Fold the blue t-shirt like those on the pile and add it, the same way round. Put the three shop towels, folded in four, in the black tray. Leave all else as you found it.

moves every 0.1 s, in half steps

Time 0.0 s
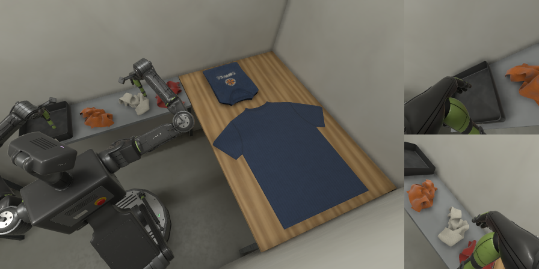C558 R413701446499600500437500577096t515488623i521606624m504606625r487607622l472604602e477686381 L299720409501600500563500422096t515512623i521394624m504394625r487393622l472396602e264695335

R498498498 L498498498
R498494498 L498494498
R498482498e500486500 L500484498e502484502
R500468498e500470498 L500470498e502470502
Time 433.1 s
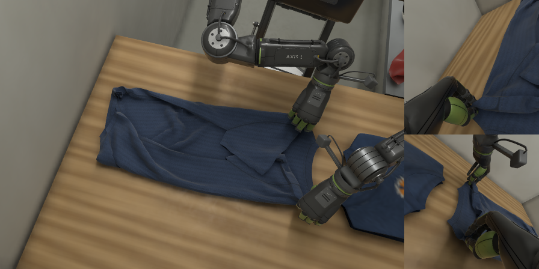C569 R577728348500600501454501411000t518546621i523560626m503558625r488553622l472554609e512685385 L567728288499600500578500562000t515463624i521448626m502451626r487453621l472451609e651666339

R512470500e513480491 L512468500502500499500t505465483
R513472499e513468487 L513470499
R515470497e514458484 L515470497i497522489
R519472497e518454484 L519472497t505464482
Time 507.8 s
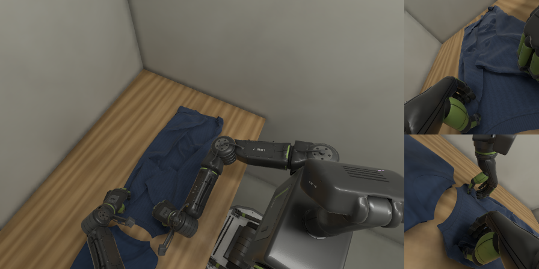C560 R475741287500600500417500555027t515526624i521567626m504568625r487569622l472571609e532687341 L434741303500600501487501401031t515476624i521431625m504431625r487430621l473428609e469679218

L500504500i500500501m499500501
hold
Rt500499500 L501504499
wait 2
Rt500504500i500494500m500495500r500494500l500495500 Lt500496500i500507499m500505500r500506500l500505500
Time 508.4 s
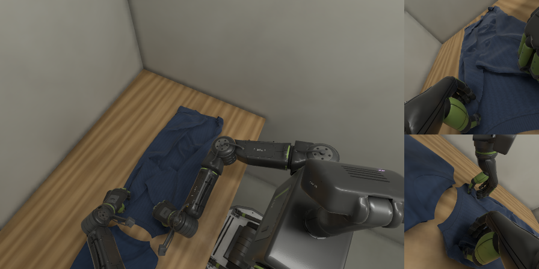C560 R475741287500600500417500555027t515526624i521567626m504568625r487568622l472570609e532687341 L434741303500600501487501401030t515476624i521432626m504432625r487430622l473428609e469679219

R503504503
Rt500504500i500493499m500495500r500494500l500495500 Li500507500m500506500r500506500l500505500
Rt500505500i500493499m500495500r500494500l500495500 Lt500496500i500505500m500505500r500506500l500505500
Rt500505500i500494500m500495500r500494500l500495500 Li500506500m500505500r500506500l500505500
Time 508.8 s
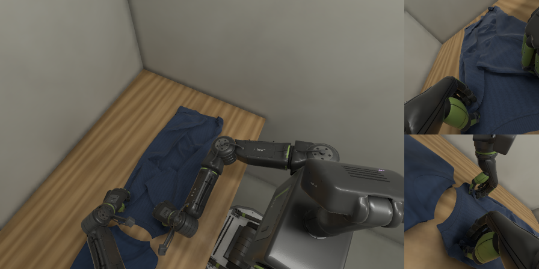C560 R475741287500600500417500555016t515529625i521559625m504561625r487560622l472563609e532687341 L434741303500600501487501401018t515471624i521439626m504439625r487439622l472435609e469679219

R501504501t500505500i500495500m500495500r500494500l500495500 Lt500496500i500507500m500505500r500506499l500505500
Rt500506500i500495500m500495500r500494500l500495500 Lt500496500i500507500m500505500r500506499l500504500
Rt500507500i500494500m500495500r500494499l500495500 Lt500496500i500508499m500505500r500506500l500504500
Rt501503499i500494500m500495500r500494499l500494500 Lt500496500i500508499m500505500r500505500l500505500
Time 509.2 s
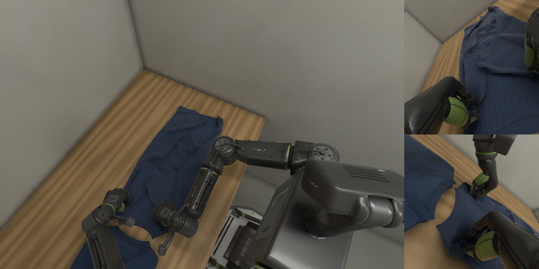C560 R475741287500600500417500555008t514532626i521554626m504556626r487552622l472556609e532687341 L434741303500600501487501401007t515468624i521446626m504445626r487446622l472441609e469679219

Ri500493499m500494500r500494500l500494500 Lt500495500i500507499m500506500r500505500l500505500
Ri500494498m500494500l501494500 Lt499494500i500506498m500506500r500506500l500505500
Rm500494499 Lt499493500m500506500l500505500
Rt501511498i499497499m500498499 Lt499495499i500502499m501502499l500506500
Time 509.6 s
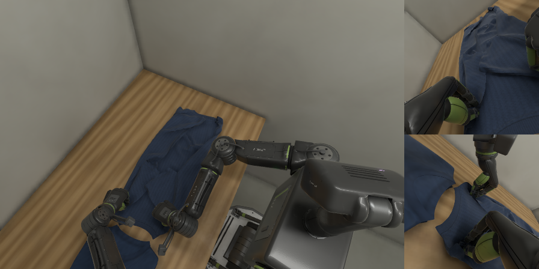C560 R475741287500600500417500555003t514530625i521546624m504550626r487547622l473550609e532687341 L434741303500600501487501401001t515466626i522450625m503449626r487452622l472448609e469679219

Rt503524492i499491496m501495496l500499500 Lt501483494i499508497m501505497
Rt505536485i498485492m501492495 Lt503470487i498516493m501509495
Rt505537483i497482491m501491495 Lt504462481i497521490m501512494
hold
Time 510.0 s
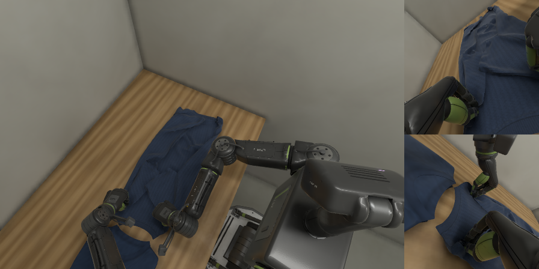C560 R475741287500600500417500555000t515535624i522548625m505551625r487547622l472549610e532687341 L434741303500600501487501401000t515464625i521450625m504451625r487452622l472451609e469679219

hold
Rt505536483i497481490m499489495
hold
Rt505537482
Ri497480490
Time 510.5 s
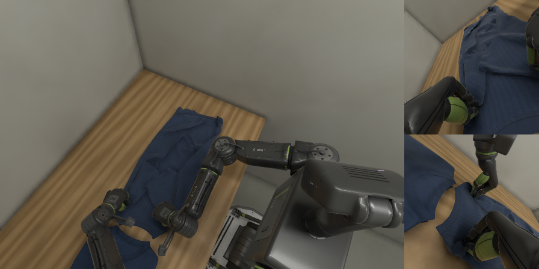C560 R475741287500600500417500555000t514535624i521548625m503550625r487547622l472549610e532687341 L434741303500600501487501401000t515463625i521450625m504451625r487452622l472451609e469679219

R503506503 L501506499
hold
R503504503m502488494 L503504497
hold
hold
L501506499
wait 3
R503498506 L503500500
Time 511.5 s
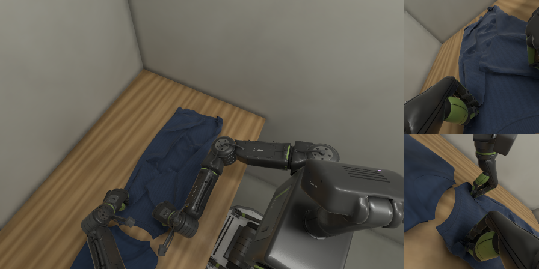C560 R475741287500600500417500555000t514535624i522548625m502550625r487547622l472549610e532687341 L434741303500600501487501401000t515463625i521451625m504451625r487452622l472451609e469679219

R503492509e504508504 L504492502
R504482510t506537482 L506484503
R507474510 L507474504
R505468511 L508468509
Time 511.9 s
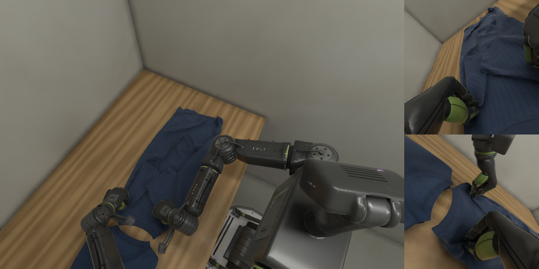C560 R475738288500600500417500555000t513537624i522548625m502549625r487547622l472549610e533687343 L434739304500600500487500401000t515463625i521450626m504451625r487452622l472451609e469678218

R505466514 L508464512
R507466513 L509464513
R508468514 L509466513499500501500
R508468514 L509468513
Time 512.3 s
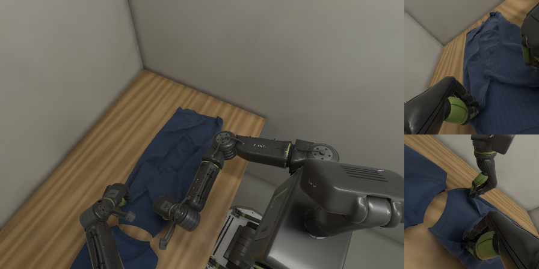C560 R476732291500600500417500555000t513537624i522548625m502549625r487547622l472549610e533684346 L436732306500600500487500401000t515463625i521450626m504451625r487452622l472451609e468675219

R509468516 L511468515
R509470516 L511468515
R509470516e501480516 L509468516
R511472517e499468520 L509470519
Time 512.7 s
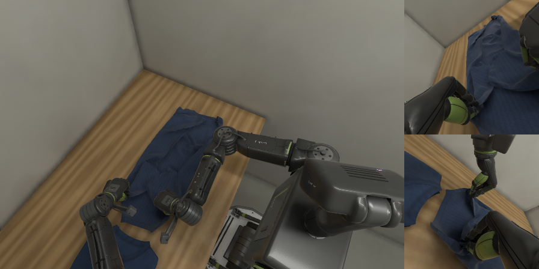C560 R477725295500600500417500555000t513537624i522548625m502549625r487547622l472549610e533681350 L437725309500600500487500401000t515463625i521450626m504451625r487452622l472451609e468672220

R511472517e499460523 L512472519
R511474517e501464521 L512474519
R511476515e501470516 L511476517
R508482512 L509480513
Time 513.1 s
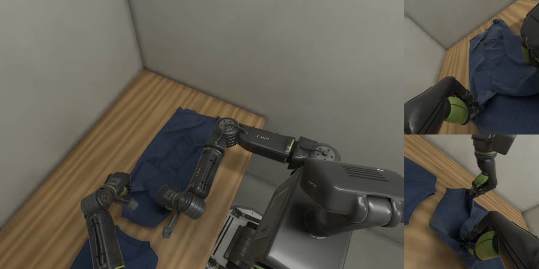C560 R479721298500600500417500555000t513537624i522548625m502549625r487547622l472549610e533673354 L439721313500600500487500401000t515463625i521450626m504451625r487452622l472451609e467670223

R507486510 L507484510
L505490506
hold
R503498500
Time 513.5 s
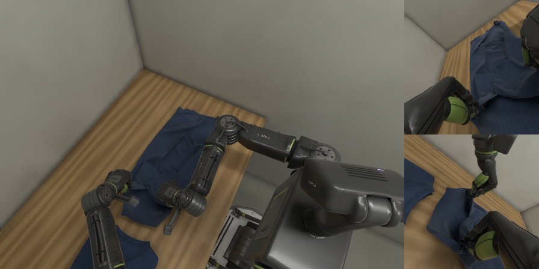C560 R480719299500600500417500555000t513537624i522548625m502549625r487547622l472549610e534672355 L440718314500600500487500401000t515462625i521450626m504451625r487452622l472451609e467669224

hold
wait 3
R505492509 L505490509
R509484516 L509482516
R513476523 L513474526e498484521
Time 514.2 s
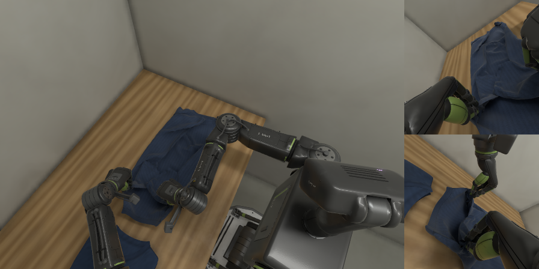C560 R480717301500600500417500555000t513537624i522548625m502549625r487547622l472549610e535672357 L440717316500600500487500401000t515462625i521450626m504451625r487452622l472451609e467668225

R516472529 L516470532e498480527
R517466533 L519464535
R519464535e517466536 L520462536
R519462535e517454533 L520460539
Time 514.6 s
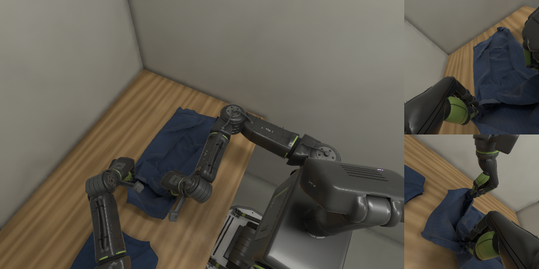C560 R484710309500600500417500555000t513537624i522548625m502549625r487547622l472549610e538667363 L444709324500600499487499401000t515462625i521450626m504451625r487452622l472451609e467664230

R520462536e520456533 L520460539
R520462536e522458535 L519458540
R520464536500500500500e526456533 L520462539e502488523
R517460536e527460532 L520458539e507482537
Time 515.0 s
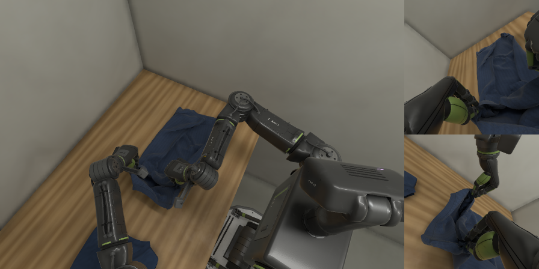C560 R488702316500600500417500556000t513537624i522548625m502549625r487547622l472549610e543657371 L448701333500600500487500401000t515462625i521450626m504451625r487452622l472451609e467660238

R520464536e529476531 L521462540500500500500e507480540
R520464536e530482529 L520458542e507478540
R520464536 L520462539e510480543
R519462537 L519460537e511478541
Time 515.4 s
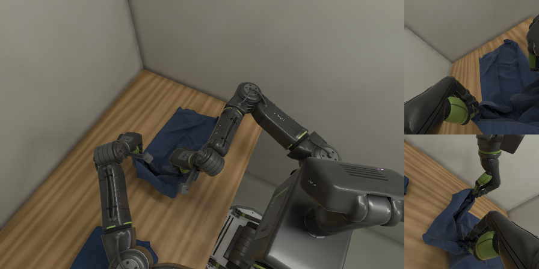C560 R491695324500600500417500556000t513537624i522548625m502549625r487547622l472549610e549653377 L452693341500600500487500401000t515462625i521450626m504451625r487452622l472451609e469655246

R520462536 L519462537
R519462535 L520460539
R519466535 L521462537
R517466533 L519462535501500501500
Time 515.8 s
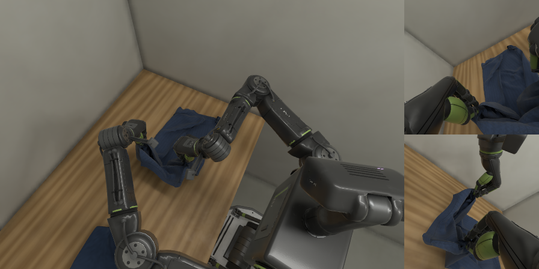C560 R495687332500600500417500556000t513537624i522548625m502549625r487547622l472549610e556649383 L455685350500600500487500401000t515462625i521450626m504451625r487452622l472451609e472651255

R516470529 L515466530
R512474522 L513474523
R509480516 L511480517
L505488509
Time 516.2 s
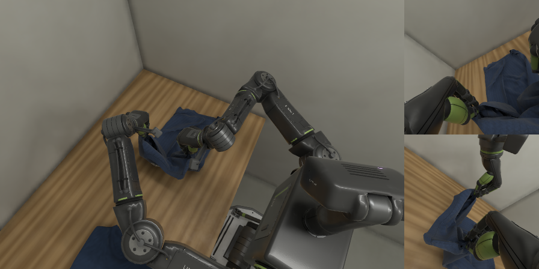C560 R497683337500600500417500556000t513537624i522548625m502549625r487547622l472549610e561647386 L458680355500600500487500401000t515462625i521450626m504451625r487452622l472451609e475648261

R503496500
hold
hold
hold
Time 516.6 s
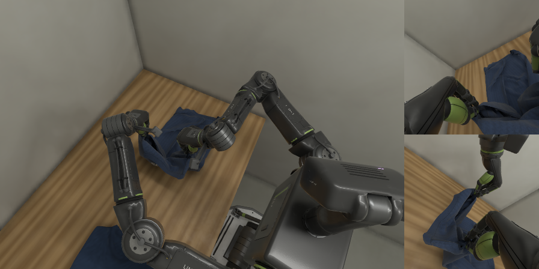C560 R497683337500600500417500556000t513537624i522548625m502549625r487547622l472549610e561647386 L458680355500600500487500401000t515462625i521450626m504451625r487452622l472451609e475647262

hold
R502498496 L502498496
R500498494
L502498496
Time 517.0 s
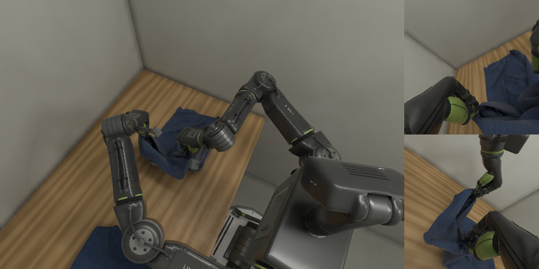C560 R497683337500600500417500556000t513537624i522548625m502549625r487547622l472549610e561647386 L458680355500600500487500401000t515462625i521450626m504451625r487452622l472451609e475647261

hold
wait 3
L502498496
R500498497 L500498494
R500498494 L499498493 B500500498
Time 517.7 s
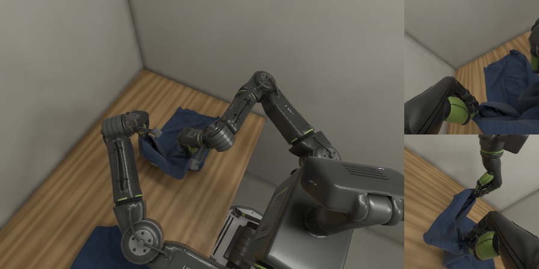C560 R497683337500600500417500556000t513537624i522548625m502549625r487547622l472549610e561647386 L457680355500600500487500401000t515462625i521450626m504451625r487452622l472451609e475648261

R499498493500498500500 L497498491500498500500 B500500496
R497498491 L496498490 B500500495
R496498490499498501500 L495498486500498500500 B500499494
R493498487500496500500 L495498483500498500500 B501499493
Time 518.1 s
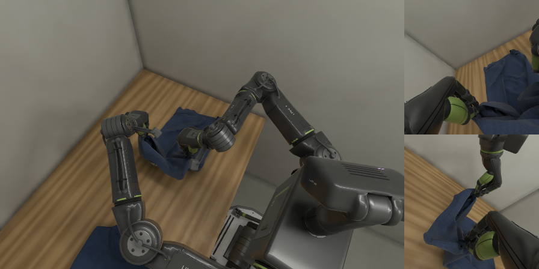C560 R497683336500600500417500556000t513537624i522548625m502549625r487547622l472549610e561647385 L457681354500600500486500401000t515462625i521450626m504451625r487452622l472451609e474648261

R493496487500496500500 L494496481500496500500 B501499492
R492498486500496500500 L489496480500496500500 B501499490
R492498483500496500500 L488498476500496500500 B500499489
R491498481501494501500 L488498473500494500500e491496476 B500499488
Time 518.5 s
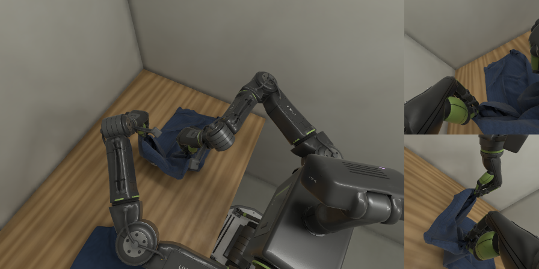C560 R497683337500600500417500555000t513537624i522548625m502549625r487547622l472549610e562647385 L457680355500600500486500401000t515462625i521450626m504451625r487452622l472451609e472648260

R491496478501494501500 L487498471500494500500e491498476 B501499487
R489496477500494500500 L485496470500494500500e491498473 B501499485
R485498478500494500500 L483498470500494500500 B501499484
R485500475500494500500 L483498467500494500500 B501499484
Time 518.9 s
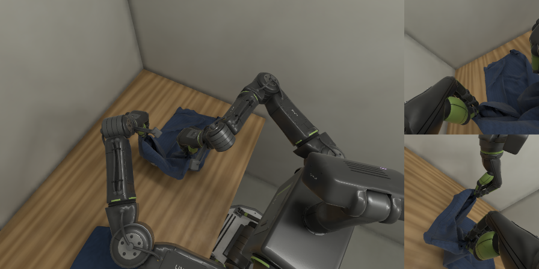C560 R497683337500600500417500555000t513537624i522548625m502549625r487547622l472549610e563647384 L457680355500600500487500401000t515462625i521450626m504451625r487452622l472451609e469647259

R485498473499494501500 L481498463500494500500 B501499483
R485498473499492501500e483492485 L480498461500492500500 B501499481
R485496473500492500500e482490484 L481496460500492500500 B501499480
R484496471500492500500 L480496458500492500500 B501498480
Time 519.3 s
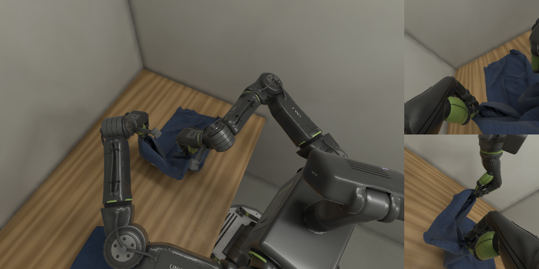C560 R497683336500600500417500556000t513537624i522548625m502549625r487547622l472549610e566646382 L457680354500600500487500401000t515462625i521450626m504451625r487452622l472451609e465648258

R483498470500492500500 L479498457500492500500 B501498480
R483498470500492500500 L477498458500492500500 B501498479
R481498468500490500500 L477498455499490499500 B501498477
R483498467501490501500 L476498454499490499500e492494456 B501498477
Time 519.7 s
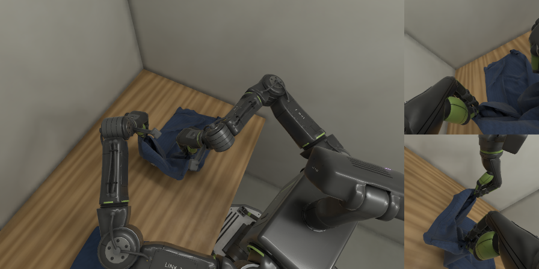C560 R497683336500600500417500555000t513537624i522548625m502549625r487547622l472549610e568646380 L457680354500600500487500401000t515462625i521450626m504451625r487452622l472451609e462649258

R483498467500490503500 L476496454500492500500e492496453 B502499477
R481498465499490501500 L477496453500492500500 B502499476
R478498465500490500500 L475500452500490500500 B501498475
R481498465500490500500 L475498452499490501500 B501498476
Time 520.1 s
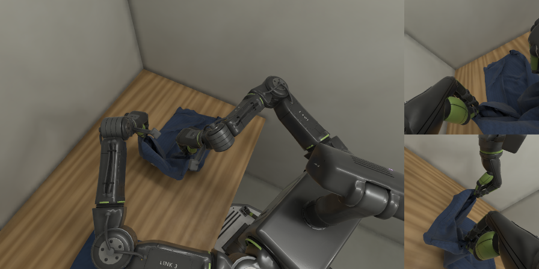C560 R496683336500600500417500555000t513537624i522548625m502549625r487547622l472549610e570646378 L457681354501600500487500401000t515462625i521450626m504451625r487452622l472451609e459649257

R483498464500490500500 L478496450500490500500 B501498476
R481498465500490500500 L476496451500490500500 B501498475
R480498464500490500500 L475498450500490500500 B502498475
R481498465499490501500 L475498450500490500500 B502498475
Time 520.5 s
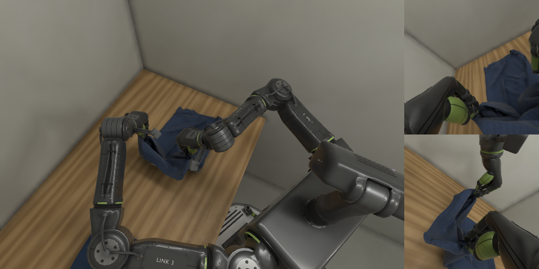C560 R497683336500600500416500555000t513537624i522548625m502549625r487547622l472549610e572646376 L457680354500600501487501401000t515462625i521450626m504451625r487452622l472451609e456650257

R480498464499490501500 L473498451497490500500 B501498475
R480498464500490500500 L476498451497490500500e497498453 B501498475
R483496464501490501500 L478496450500490500500e497498450 B502498475
R481496465501490501500 L475496450500490500500 B502498475
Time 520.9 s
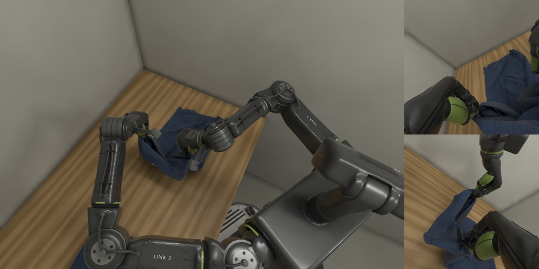C560 R497683336500600500417500555000t513537624i522548625m502549625r487547622l472549610e575646373 L457680354500600500487500401000t515462625i521450626m504451625r487452622l472451609e454650257

R480498467500490500500 L475498452500490500500 B501498476
R481498465499490501500 L476498454500490500500 B501498476
R483498464499490501500 L476496454500490500500 B501498477
R483498467500492500500e478494479 L477496455500492500500 B501499477
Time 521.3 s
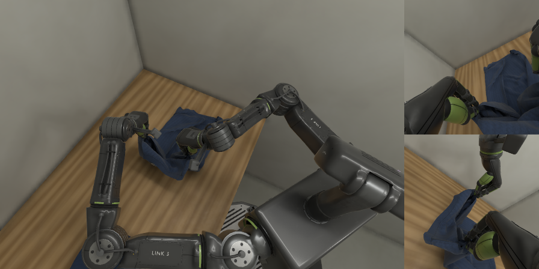C560 R496683336500600500416500555000t513537624i522548625m502549625r487547622l472549610e578646371 L457681354500600500487500401000t515462625i521450626m504451625r487452622l472451609e453652258

R484498468500492500500 L477496455500492500500 B501499478
R483496470500492500500 L477498455500492500500 B501498478
R484496471500492500500 L479498457499492501500 B501498479
R487496471501492501500 L483498461499492501500 B501498480
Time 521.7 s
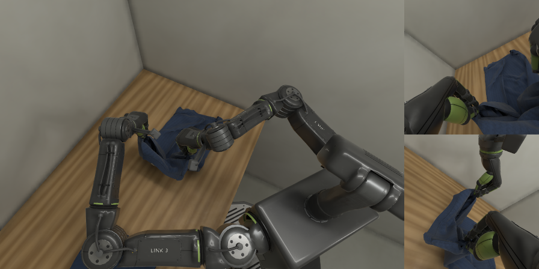C560 R496683336500600500417500555000t513537624i522548625m502549625r487547622l472549610e580645368 L457681354500600500487500401000t515462625i521450626m504451625r487452622l472451609e452653258

R487498471500492503500 L481496463500492500500 B501499481
R485498473499492501500 L481496463500492500500 B501499481
R487498474500492500500 L483496464500492500500 B501499482
R488498476500492500500 L484498466500494500500 B501498483
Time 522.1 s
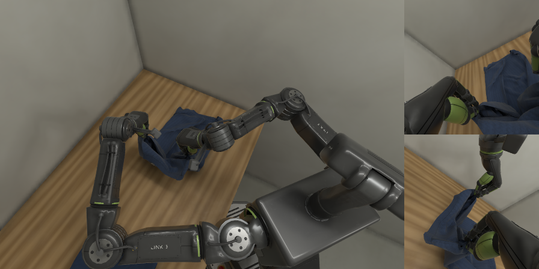C560 R496683336500600500417500555000t513537624i522548625m502549625r487547622l472549610e582645366 L457680354500600500487500401000t515462625i521450626m504451625r487452622l472451609e452654258

R489498477500494500500 L487498468500494500500 B501499485
R491498478500494500500 L487498471500494500500 B501499486
R491496481 L487496474500494500500 B501499487
R491496481500496500500 L488498476 B501499487
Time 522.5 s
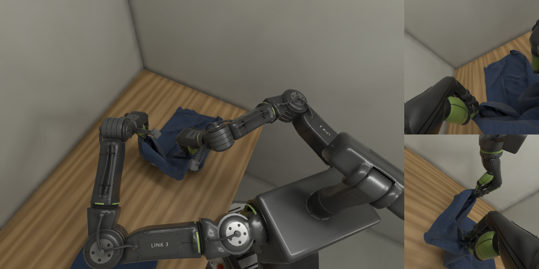C560 R497683336500600500417500555000t513537624i522548625m502549625r487547622l472549610e583645364 L457681354500600500487500401000t515462625i521450626m504451625r487452622l472451609e452656259

R493498484500496500500 L491496478499496501500 B501499488
R495498486501496501500 L491496478499496501500 B501499490
R496498487501496501500 L494496481500496500500 B500499492
R496498487499496501500 L495498483 B500500493
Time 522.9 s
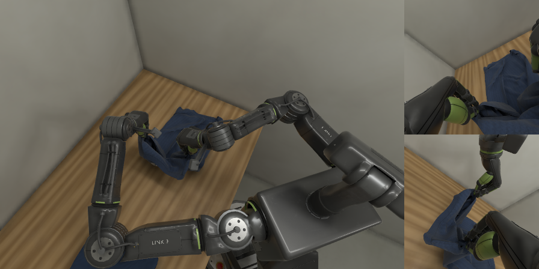C560 R497683336500600501417499555000t513537624i522548625m502549625r487547622l472549610e584645363 L457680354500600500487500401000t515462625i521450626m504451625r487452622l472451609e452656259

R498496489 L496498487500498500500 B500500494
R497498491500498500500 L496496490500498500500 B500500495
R499498496 L499496493 B500499496
hold
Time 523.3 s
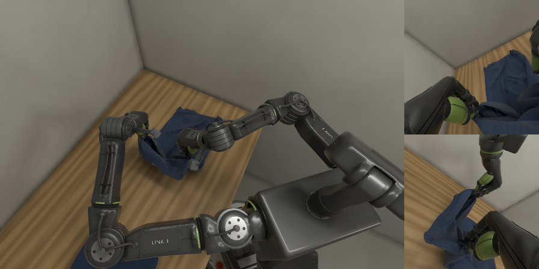C560 R496683336500600500417500555000t513537624i522548625m502549625r487547622l472549610e584645362 L457680354500600500487500401000t515462625i521450626m504451625r487452622l472451609e452657260

L503498497
hold
hold
hold
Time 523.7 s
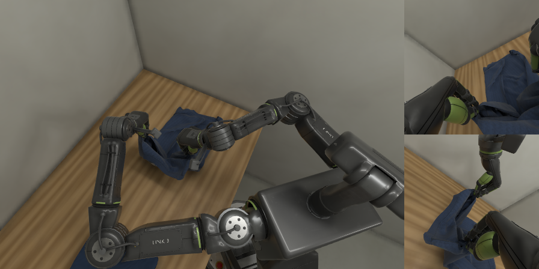C560 R497683336500600500417500555000t513537624i522548625m502549625r487547622l472549610e584645362 L457681354500600500487500401000t515462625i521450626m504451625r487452622l472451609e452657259

R503498497
L504496499
hold
hold
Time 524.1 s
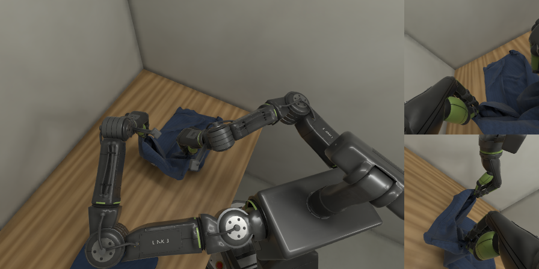C560 R497683336500600500417500555000t513537624i522548625m502549625r487547622l472549610e584645362 L457681354500600500487500401000t515462625i521450626m504451625r487452622l472451609e452657259

hold
hold
hold
hold
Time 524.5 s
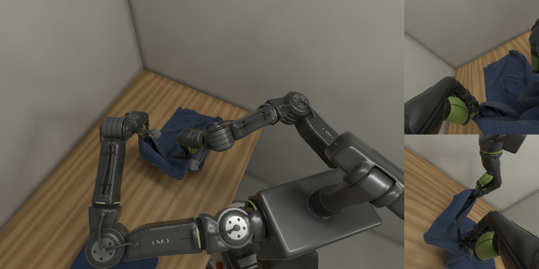C560 R497683336500600500417500555000t513537624i522548625m502549625r487547622l472549610e584645362 L457681354500600500487500401000t515462625i521450626m504451625r487452622l472451609e452657259

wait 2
R507492507 L507492507
R509484516e513480505 L512484519
R512480524e518464505 L515480530
R516478532e522462506 L519478537
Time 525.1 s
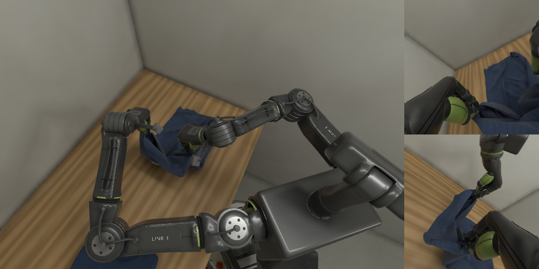C560 R498681339500600500417500555000t513537624i522548625m502549625r487547622l472549610e587641363 L459678358500600500487500401000t515462625i521450626m504451625r487452622l472451609e452656264

R517480536e524466508 L520478542
R519482537e527468508 L521482543
R520488539e524482511 L521488543501500501500
R521494537 L521496543
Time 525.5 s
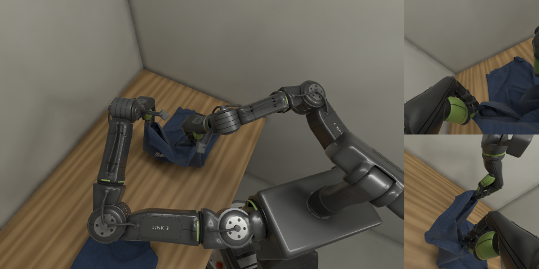C560 R501678348500600500417500555000t513537624i522548625m502549625r487547622l472549610e593635366 L463675367500600500487500401000t515462625i521450626m504451625r487452622l472451609e452653274

R520504536 L523502542
R520512536 L521512540
R520518536 L520520539
R520524536 L521526537
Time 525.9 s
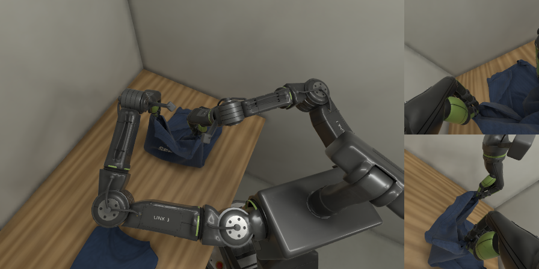C560 R505680356500600500417500555000t513537624i522548625m502549625r487547622l472549610e599638370 L467678377500600500487500401000t515462625i521450626m504451625r487452622l472451609e452653282

R521530537 L521530537
R522534535 L520536536
R522540535 L520540536
R520542536 L520542536
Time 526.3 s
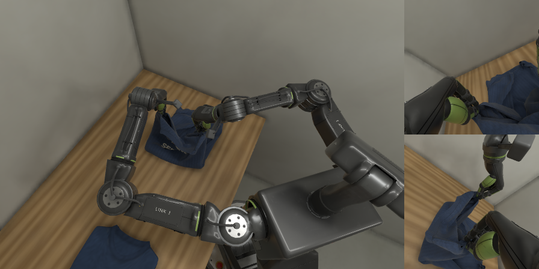C560 R508687363500600500417500555000t513537624i522548625m502549625r487547622l472549610e604643374 L470685384500600500487500401000t515462625i521450626m504451625r487452622l472451609e453655289

R520542536e517520512 L520542536
R522542535 L520544536
R520540533 L522542535
R520540533 L520542533
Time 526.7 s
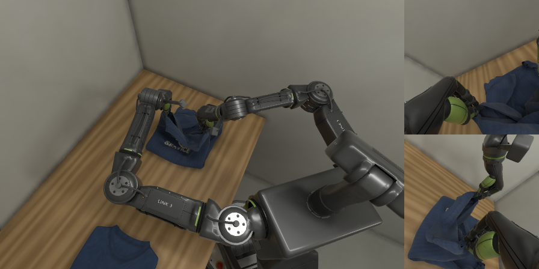C560 R513698372500600500417500555000t513537624i522548625m502549625r487547622l472549610e609649377 L475696393500600500486500401000t515462625i521450626m504451625r487452622l472451609e455658296

R520538536 L519540535e513508534
R519536535 L520536536
R522534535 L520532536501500501500
R522532535 L522534535
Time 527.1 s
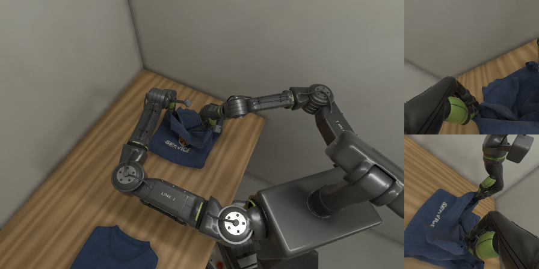C560 R516705379500600500417500555000t513537624i522548625m502549625r487547622l472549610e614654379 L478704400500600500487500401000t515462625i521450626m504451625r487452622l472451609e458660303

R520532533 L522534535
R519534532 L520534536
R519534535 L519536535
R520534536 L519534535
